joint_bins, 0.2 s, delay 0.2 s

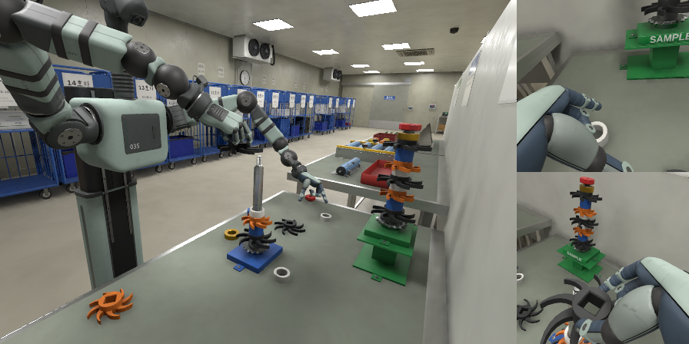R joints 148 31 42 109 19 -9 9, 533 -43 338, -2 62 -79, 100 3 -1, 23, tips 13 16 104, 12 66 105, 5 37 53, -9 36 47. L joints 114 28 -4 77 -27 5 14, 647 317 84, 24 -57 -79, -92 -40 1, 60, tips 12 11 103, 13 -88 104, 5 -37 62, -8 -34 56. Torso joints 682. Base. Camera 858 -573 437, -43 86 -27, 89 46 4

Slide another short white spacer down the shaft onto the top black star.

123 121 130 119 127 127 130 26 128 128 128 128 128 128 128 128 128 128 128 128 121 132 130 115 128 124 132 190 128 128 128 128 128 128 128 128 128 128 128 128 128 128 128 128
